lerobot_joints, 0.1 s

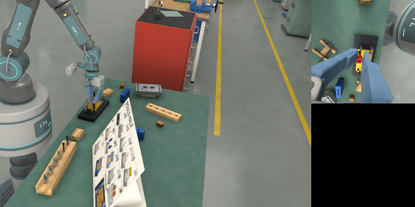R joints -16 15 135 2 32 -62, 377 105 100, -3 1 -100, -97 22 3, 15. Torso joints 195. Base. Camera 906 -1093 924, -14 83 -53, 97 23 11
{"j1.pos": -16.2, "j2.pos": 14.9, "j3.pos": 134.8, "j4.pos": 1.7, "j5.pos": 31.5, "j6.pos": -62.4, "grip.pos": 17, "t1.pos": 194.6, "forward.pos": 0.0, "left.pos": 0.0, "turn_left.pos": 0.0}

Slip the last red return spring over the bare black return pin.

{"j1.pos": -16.4, "j2.pos": 15.7, "j3.pos": 135.0, "j4.pos": 1.7, "j5.pos": 30.5, "j6.pos": -62.4, "grip.pos": 0, "t1.pos": 194.6, "forward.pos": 0.1, "left.pos": 0.1, "turn_left.pos": 0.0}
